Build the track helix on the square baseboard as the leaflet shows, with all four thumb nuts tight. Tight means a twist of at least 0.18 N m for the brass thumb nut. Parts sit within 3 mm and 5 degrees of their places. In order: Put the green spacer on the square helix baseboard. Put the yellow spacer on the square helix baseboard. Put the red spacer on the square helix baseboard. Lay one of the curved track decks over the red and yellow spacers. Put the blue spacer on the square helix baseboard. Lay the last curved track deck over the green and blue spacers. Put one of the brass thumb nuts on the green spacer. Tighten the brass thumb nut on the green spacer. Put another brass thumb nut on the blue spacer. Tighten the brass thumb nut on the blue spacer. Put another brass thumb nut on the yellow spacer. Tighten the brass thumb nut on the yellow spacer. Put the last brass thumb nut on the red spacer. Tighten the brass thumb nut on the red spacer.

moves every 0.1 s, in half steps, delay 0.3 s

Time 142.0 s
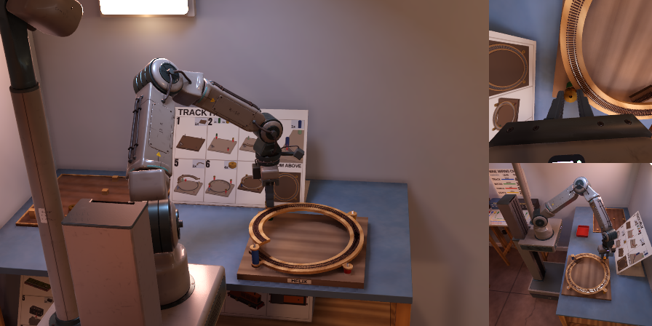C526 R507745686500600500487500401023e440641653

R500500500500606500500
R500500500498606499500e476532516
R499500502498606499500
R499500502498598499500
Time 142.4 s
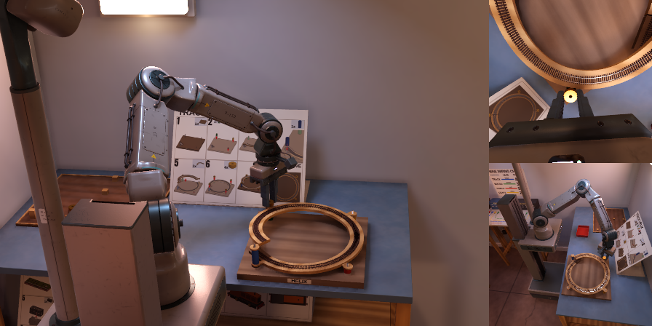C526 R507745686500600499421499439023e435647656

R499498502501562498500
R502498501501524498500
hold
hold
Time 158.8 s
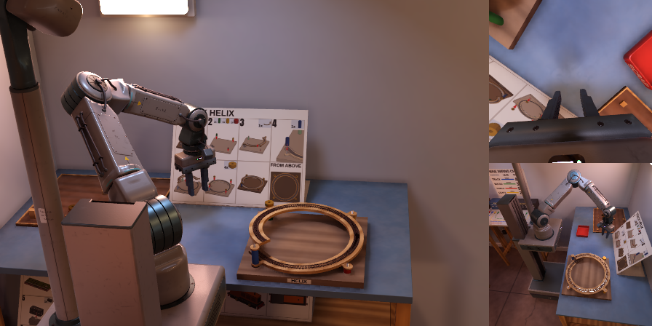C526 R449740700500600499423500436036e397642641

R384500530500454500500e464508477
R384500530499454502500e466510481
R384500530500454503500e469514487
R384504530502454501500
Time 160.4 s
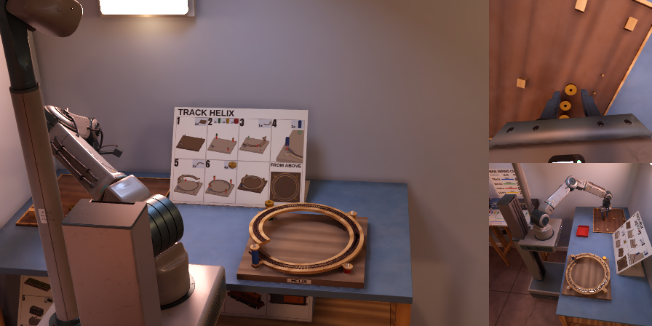C526 R375753717501600500521500402039e378660636

R498532499
R500528500
R501518498
hold
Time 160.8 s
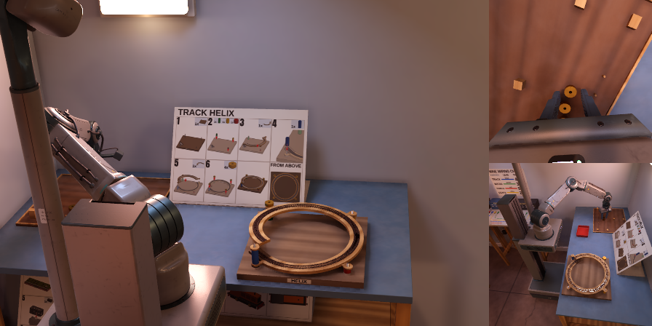C526 R375757717500600500520500402039e378662637

R500500500
R500498500500502500461
hold
hold
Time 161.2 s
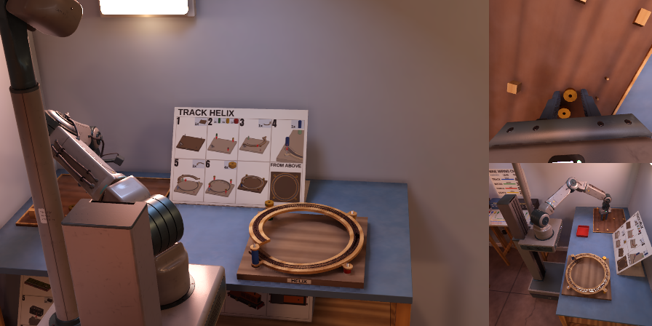C526 R375759717500600500520500402039e378663637

hold
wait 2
R503468500500484500500
R507434495500468500500
R524406481500450500500
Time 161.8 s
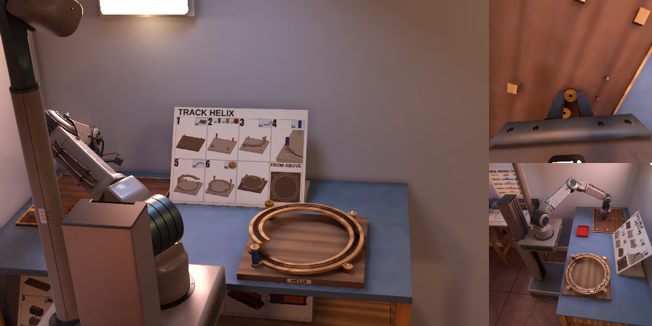C526 R375759717500600500519500402023e378663637

R542400467500436500500e523408464
R564410450498428499500e531402458
R582432436498426499500e542402457
R594456428497426500500e554406459
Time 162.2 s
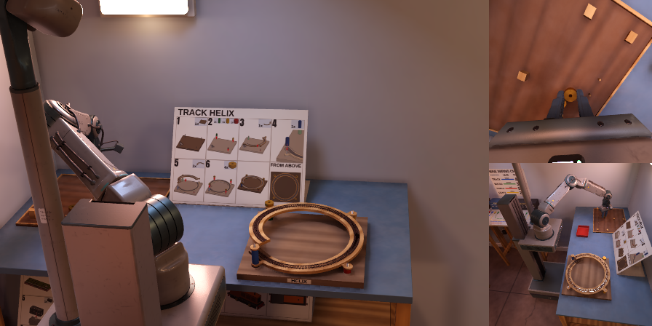C526 R379745714500600501546501411023e381648632

R601474423497426500500e561416463
R602490422498426499500
R602496422498426499500
R602498422498426499500
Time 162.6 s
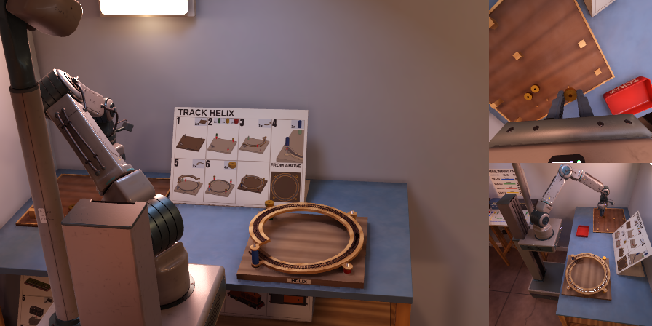C526 R396732701500600501585500448023e392628624

R602500422500426500500
R601500420500426500500
R601500420500426500500
R602500422498426499500e573464471
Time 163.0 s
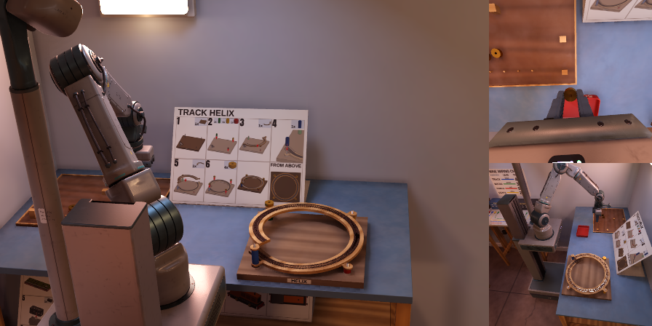C526 R419731685500600501600500500023e409614617

R602500422498426499500e569470470
R599498422500426500500e569474467
R601498423500426500500e567478465
R601500423498426499500e563484467
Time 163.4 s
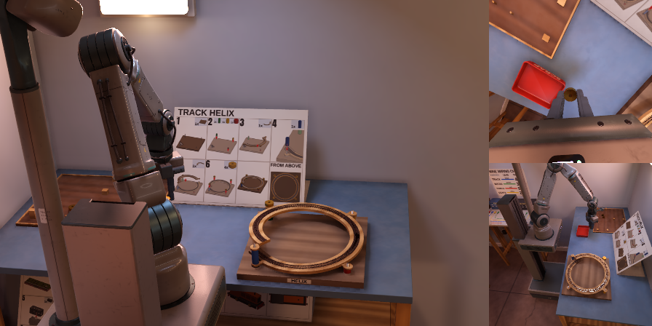C526 R441731669500600501585500553023e426606611

R601500423498426499500e556488469
R598500424500426500500
R601502423500426500500
R601506423500426500500
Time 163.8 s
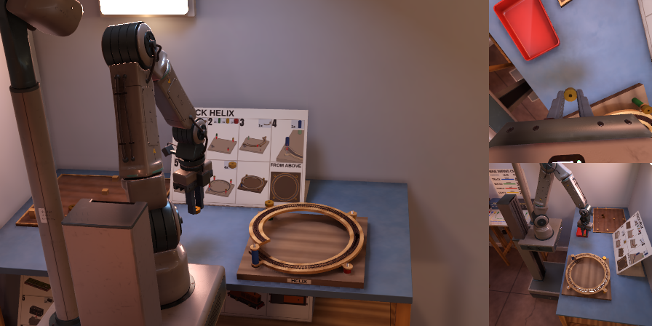C526 R463731653500600501545500589023e440602604

R597508428500428500500
R581516438498438499500
R562520453498450499500
R532514475500470500500
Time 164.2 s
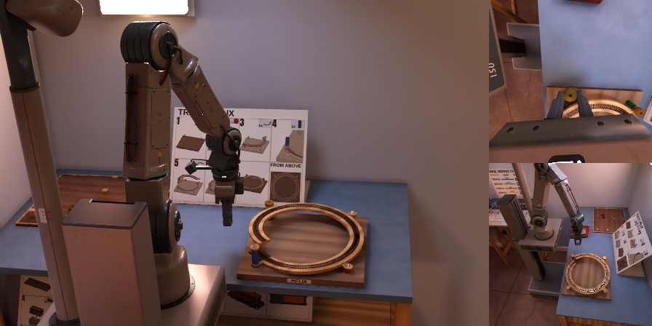C526 R485732637499600501493499600023e451601599

R512506492
hold
hold
hold
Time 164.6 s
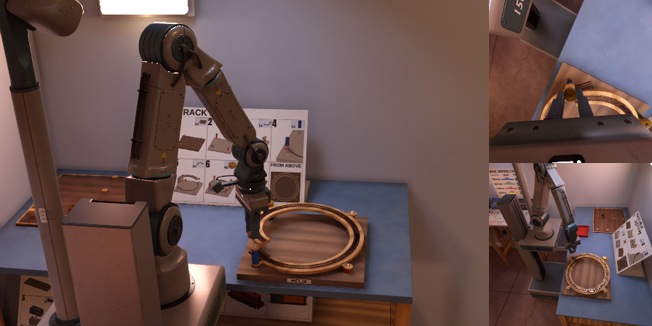C526 R496735628499600500463499593023e457602601

hold
R502508501
R503516500
R503518500e519508509
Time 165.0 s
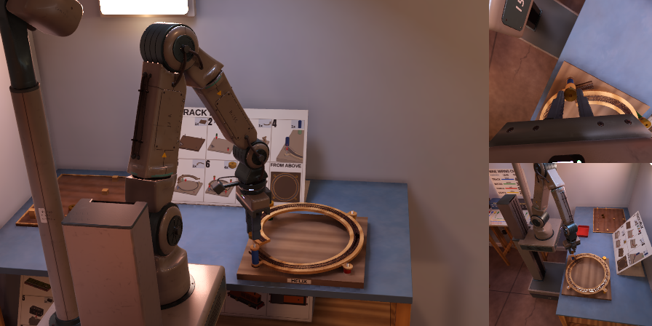C526 R496735628499600500463499593023e457602601

R501518498e519506506
R501518498e518506507
R500518500e516506509
Re510504504
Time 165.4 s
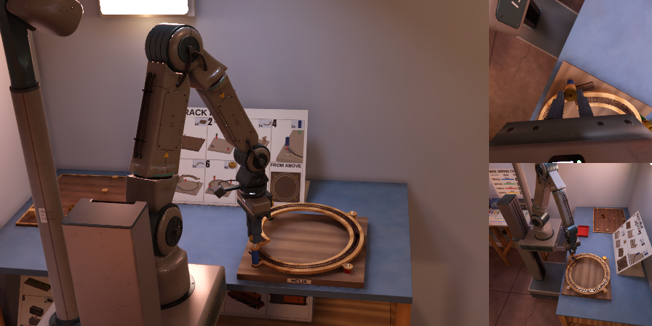C526 R496739628499600500463500593023e461604603

R500502500
hold
hold
R500502500498546499500e500500500
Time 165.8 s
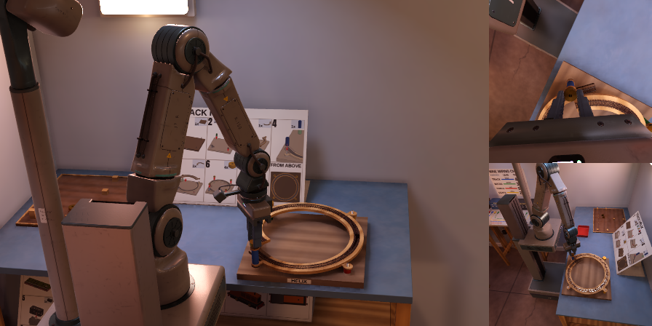C526 R496741628499600500463499593023e463605604

R500502500498594499500
R500502500500612500500
R500502500498614499500
R500502500498614499500e476504527
R500502500498614499500
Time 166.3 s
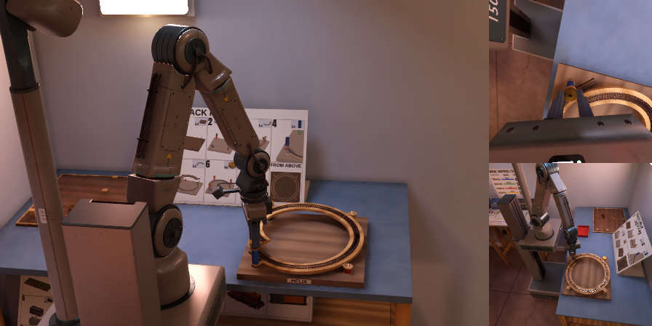C526 R496741628499600500506500600023e462605605

R500502500498614499500
R500502500500614500500
R500500500500614500500
R500500500498614499500e470512535
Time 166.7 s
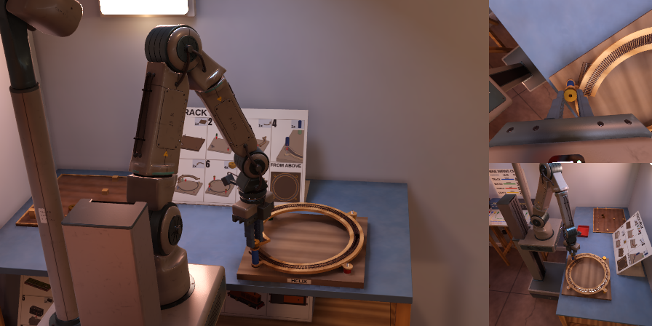C526 R496741628500600501578500563023e457606609

R502500501498614499500
R502500501500614500500
R502500501500612500500e467518538
R502500501498612499500
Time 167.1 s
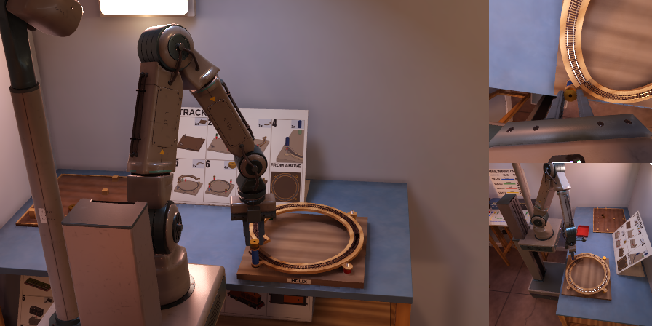C526 R496741628501600501599500484023e451607615

R502500501498612499500
R502500501500614500500
R502500501500614500500
R502500501498612499500e461536548
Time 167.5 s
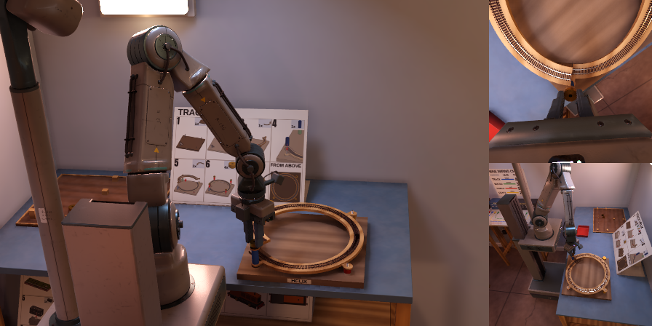C526 R496741628501600500554500416023e444611623

R502500501500612500500
R502500501500612500500
R503500500497612500500e465544546
R503500500497612500500
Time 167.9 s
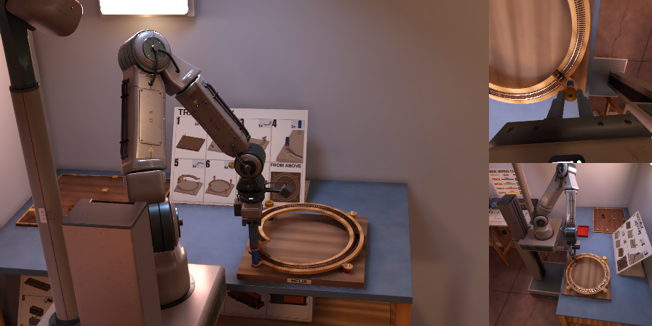C526 R496741628501600500473500404023e437617632

R503500500498614499500e469548542
R503500500500614500500
R503500500500612500500
R503500500498604499500e477544533
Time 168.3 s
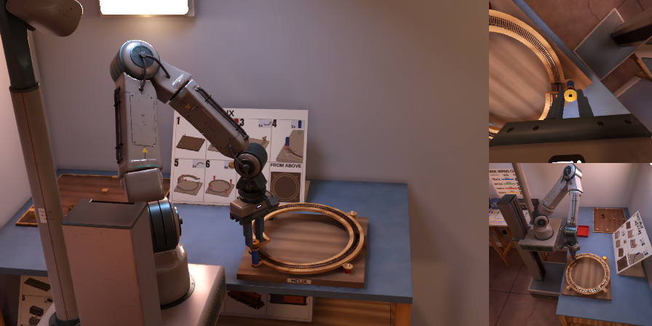C526 R496741628500600499411500455023e430626641

R503500500498566499500
R503500500500526500500
hold
hold
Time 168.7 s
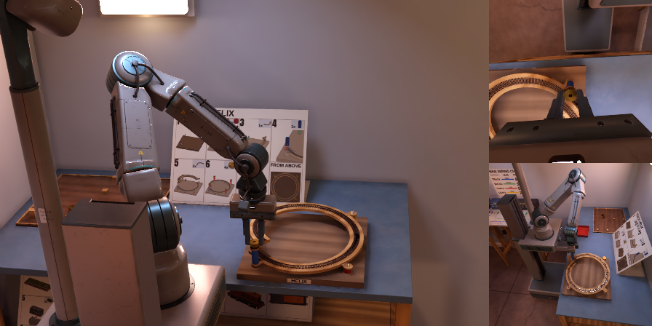C526 R496741628499600500405500531023e425634647

R503500500500498500514
R503500500500498500509
hold
hold
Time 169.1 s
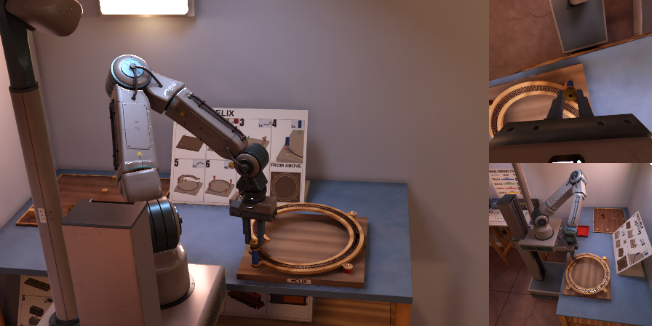C526 R496741628499600500407499536023e425634647

R497500500500492500500
R498500499500456500500
R500500500500416500500
R501500498500398500500e518466473
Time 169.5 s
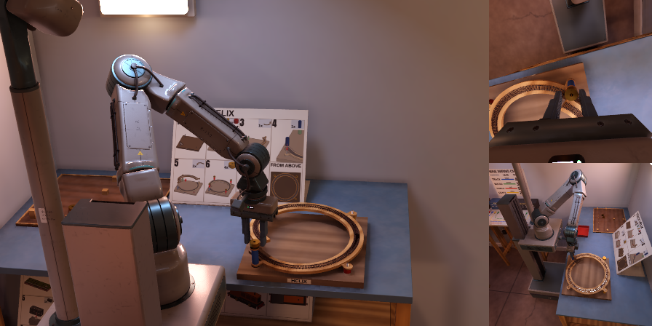C526 R497741629499600500406499535032e426634647

R500500500500394500500
R498500499500394500500
R498498499500394500500e524462466
R500500500500396500500
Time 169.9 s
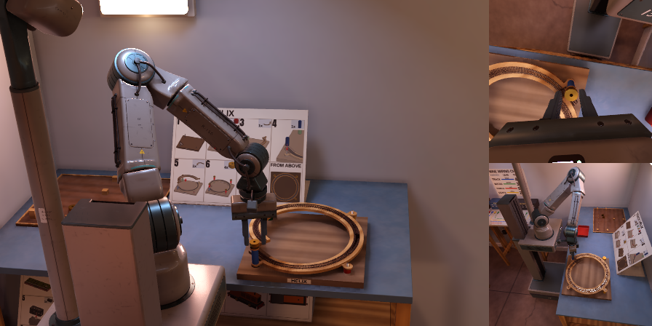C526 R497741628500600499403500475032e430627641

R500500500500396500500
R500500500500394500500
R501500498500394500500e531470461
R500500500500394500500
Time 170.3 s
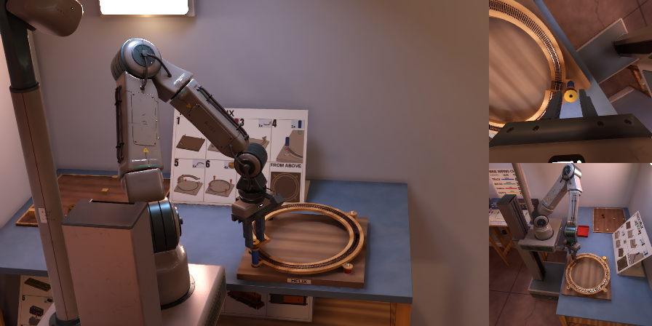C526 R496741629501600499448500414032e436619633

R500500500500394500500
R500498500502394501500e533478465
R500498500499396502500
R499500502500396500500
